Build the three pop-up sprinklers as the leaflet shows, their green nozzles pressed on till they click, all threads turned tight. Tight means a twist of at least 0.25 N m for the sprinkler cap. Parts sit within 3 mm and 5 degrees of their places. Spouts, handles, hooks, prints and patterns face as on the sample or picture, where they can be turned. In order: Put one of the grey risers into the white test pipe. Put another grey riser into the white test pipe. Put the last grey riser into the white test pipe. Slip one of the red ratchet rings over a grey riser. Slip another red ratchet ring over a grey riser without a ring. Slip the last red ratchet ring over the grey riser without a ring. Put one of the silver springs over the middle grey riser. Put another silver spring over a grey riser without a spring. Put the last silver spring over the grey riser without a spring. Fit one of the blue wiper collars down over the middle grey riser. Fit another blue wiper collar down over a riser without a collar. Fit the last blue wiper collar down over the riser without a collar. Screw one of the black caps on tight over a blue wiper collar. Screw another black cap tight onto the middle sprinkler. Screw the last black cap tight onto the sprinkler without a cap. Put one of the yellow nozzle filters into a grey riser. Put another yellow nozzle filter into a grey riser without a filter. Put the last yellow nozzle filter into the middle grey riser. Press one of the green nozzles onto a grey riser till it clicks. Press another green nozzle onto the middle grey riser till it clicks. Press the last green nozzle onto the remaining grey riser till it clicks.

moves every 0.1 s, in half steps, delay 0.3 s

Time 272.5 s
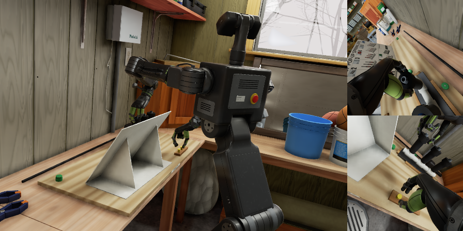C514 R524627610500600500408500539026t515527625i524567625m506567625r490540566l479539560e605576650 L460603623501600501543499590048t515485625i524422626m506422626r490460566l478461559e459527577

L502498500500608502500i499508499r500500497l501500497
L502498500500608502500t500484498i500509499m500509498r500500497
L502496498500608502500l501500498
L502496498500608502500r500500497l500500498e467476434
L502498498500608500500
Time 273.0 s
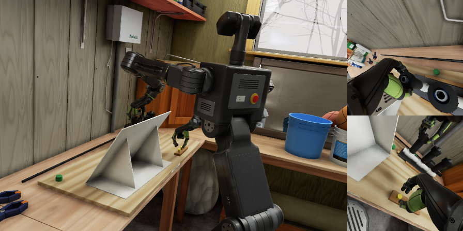C514 R524627609500600500408500539026t515527625i524567625m506567625r490540566l479539560e605575650 L460603623501600500595499532045t516483624i523423625m506423625r490460563l479460557e455522571

L504498499500608500500t500484497r500499497l500500498e465504412
L504498499500608502500e466524404
L504498499500604502500r500499498l500499498
L502498498500600500500
L502498498500584500500m500509498r499499498
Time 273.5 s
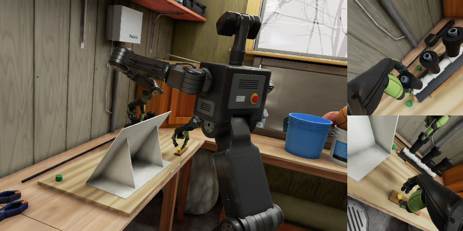C514 R524628609500600500408500539026t515527625i524567625m506567625r490540566l479539560e605575650 L460604623501600498577498436045t515483625i524424625m506423625r490459559l479460554e446518551

L504498499500560500500
L504498499500546500500r500499499l500499499
L504498499500542500500
L502498498500542500500
L502498500500540500500e503492509
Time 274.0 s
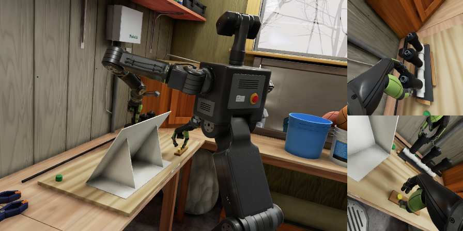C514 R524628609500600500408500539026t515527625i524567625m506567625r490540566l479539560e605575650 L460604623500600498512498401045t515483624i524424626m506423625r490458556l478459552e442518536

L502496500500540502500e495524493
L502496498500542502500
L502498498500544500500e492556489
L502498498500544500500e493560491
L502496498500548500500e496560501
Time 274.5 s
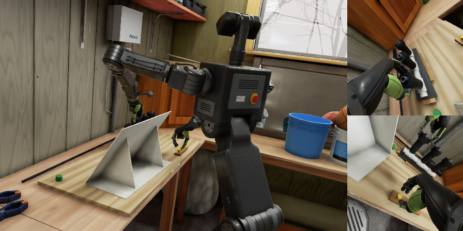C514 R524628609500600500408500539026t515527625i524567625m506567625r490540566l479539560e605576650 L460604623499600498474498403045t515483624i524424625m506423625r490458556l478458551e443516537

L502496500500568502500e503568519
L502498498500588502500
L502498498500600500500
L502498498500600500500
L502496498500568500500
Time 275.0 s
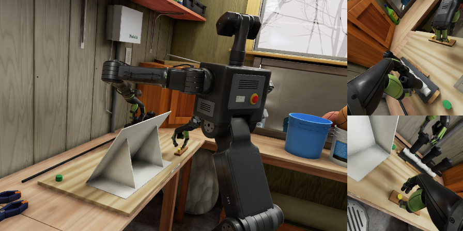C514 R524628609500600500408500539026t515527625i524567625m506567625r490540566l479539560e605576650 L460604623499600499429498429045t515483624i524424625m506423625r490458556l478458551e441532536

hold
L504496499500506502500
hold
Lt501487498i499506499m500507498r499499500
Lt500495500i499502500m500503500r500499500
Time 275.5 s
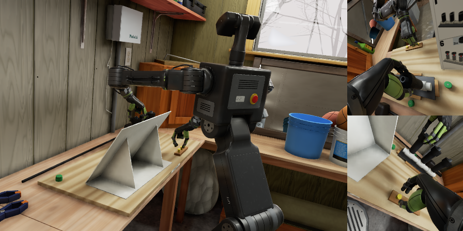C514 R524628610500600500408500539026t515527625i524567625m506567625r490540566l479539560e605576650 L460604623499600500402499480045t515484624i524424625m506423625r490458556l478458551e445538550

Lt500501500i500499500m500499500r500501500
L502496498500498502500t500503500i500497500m500497500r500501500
L502498498500492500500t500504500i500495500m500495500
L502498500500458500500t500504500i500494500m500494500r500501502l500501503
L502498500500420500500t500502500i500496500m500497500r500501506e482486431
L502498498502408500500l501503504
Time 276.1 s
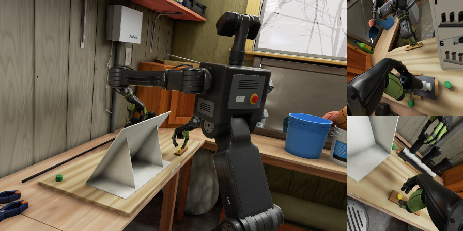C514 R524627609500600500408500539026t515527625i524567625m506567625r490540566l479539560e605576650 L460603623499600500402499479050t515487625i524422626m506421626r490458556l478458551e445538550

L502496498502412500500l501501504e489474442
L502496498502420500500r500500502l501501504
Re500496502 L504498501502430500500r500500502e496464473
L504500501500438498500r500500502l500500502
L504496501500442498500r500500502
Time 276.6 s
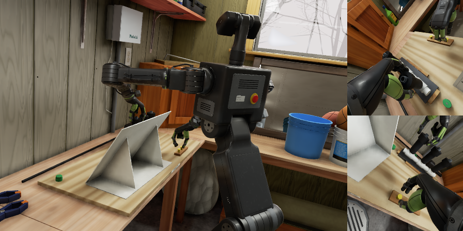C514 R524627609500600501408500539026t515527625i524567625m506567625r490540566l479539560e605575650 L460603623498600499439498421057t515489625i524417626m506417626r490459562l479461556e442534536

L504496499500442500500r500500502l500500501e499498492
L504498499500440500500
L502498500500436500500
L500496502502432500500
L502498502502418500500
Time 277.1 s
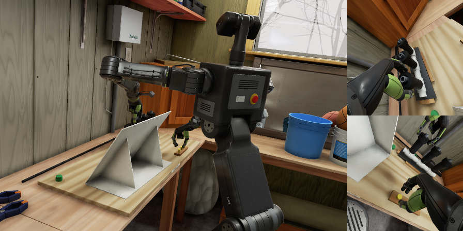C514 R524628609500600500408500539026t515527625i524567625m506567625r490540566l479539560e605575651 L461604623500600498492498400057t515489625i524417626m506417626r490459565l479461559e441528531

L502496502502406500500
L502496502502398500500e512516571
L502498500500392500500
L502498500500392500500
L502500498500392500500e531522590
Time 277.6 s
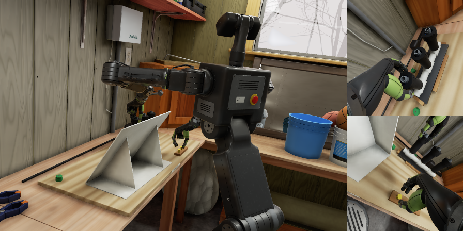C514 R524627609500600501408500539026t515527625i524567625m506567625r490540566l479539560e604576651 L460604623501600499562498421057t515489625i524417626m506417626r490459566l479461559e441533536

L502498498500390498500
L502498498498390498500e538512581
L503500496496392497500e540482581
L502496498498392500500t500495500i500505500m500505500e540462573
L502496498500392500500e540454567
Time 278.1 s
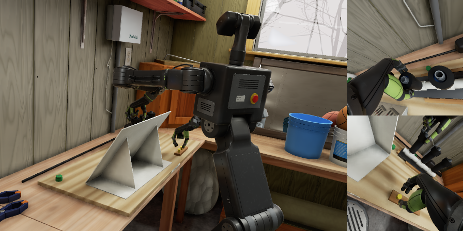C514 R524628610500600500408500539026t515527625i524567625m506567625r490540566l479539560e604575651 L460604623502600501599498511057t515489625i524417626m506417626r490459566l479461559e448538558

L502496500500396500500i500505500m500506500e537456552
L500496500500432500500t500496500i500505500m500506500e523476532
Lt500496500i500501500m500501500
Lt500497500i499502500m500503499
L504498499500500500500t501486498i499507499m500508498r500500498l500500498
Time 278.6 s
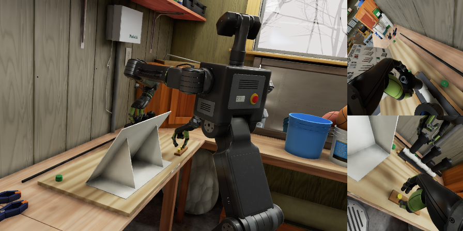C514 R524628610500600500408500539026t515527625i524567625m506567625r490540566l479539560e604575651 L460604623501600501547499588048t515485625i524422626m506422626r490459566l479461559e458530576

Lt502475495i498513498m500513496r500500497l501500497
Lt502471493i498515497m500515495
L502496498500506500500t502471492i498517496m500517495r500500497l501499497
L502496498500540500500r500500497
L502496498502580500500l500500498
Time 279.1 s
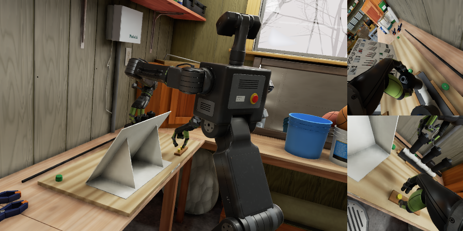C514 R524628609500600500408500539026t515527625i524567625m506567625r490540566l479539560e604575651 L460604623501600501542499591045t515483625i524423626m506423626r490459563l479461557e459529577

L502496498502584500500i498516497r500500497l500500498e483472477
L502496500500568502500
L502496500500560502500r500499497l500499498
L502496500500558500500
L502496500500556500500
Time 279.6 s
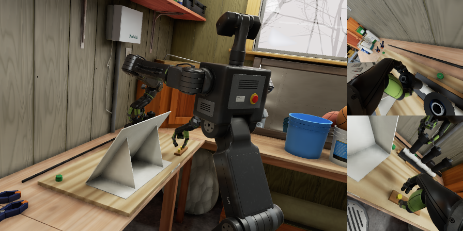C514 R524628609500600500408500539026t515527625i524567625m506567625r490540566l479539560e605575651 L460604623502600501581498558044t516483624i524424625m506424625r490460559l479460554e456525573

L502496500500556502500r499499499l500499499e486480474
L502496500500558502500
L502496500500558500500
L502496500500556500500t499470493r500499499l500499499
L504496501502556500500e484484461
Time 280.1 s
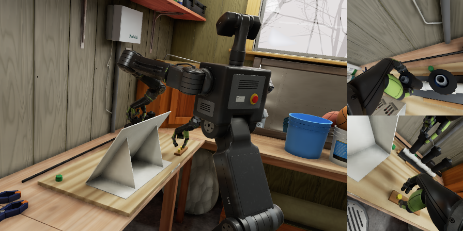C514 R524627609500600500408500539026t515527625i524567625m506567625r490540566l479539560e604575651 L460604623501600499600499507044t517483624i524424625m506424625r490458557l478459552e452521567

L504496503502544500500t494470492m500514496
L502498500500498500500t491471492m501513496
Lt488471492
hold
Lt490471492
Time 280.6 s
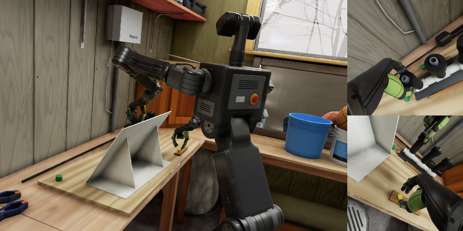C514 R524628609500600501408500539026t515527625i524567625m506567625r490540566l479539560e604576651 L460604623502600499594498466043t524483624i523424625m504426625r490457556l478458551e448517557

hold
Lt495475493i500514497m501512496
Lt495488498i500506499m501506499
Lt500501500i500499500m500499500
Lt500502500i499497500m500497500
Lt499504500i499495500m500495500
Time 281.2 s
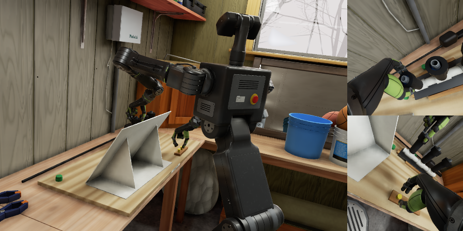C514 R524627609500600500408500539026t515527625i524567625m506567625r490540566l479539560e604575651 L460604623502600499596498473044t521483624i524424625m505425625r490457556l478458551e449518559

Lt497506500i500493500m501493500r500502502l500501501
Lt495505500i500496500r500502506l501503503
Lt496502500i501499500m501497500r500500505l500502504
Lt497499500m501500500r500501503l501501506
Lt498499500r500500502l501501505
Lr500500502
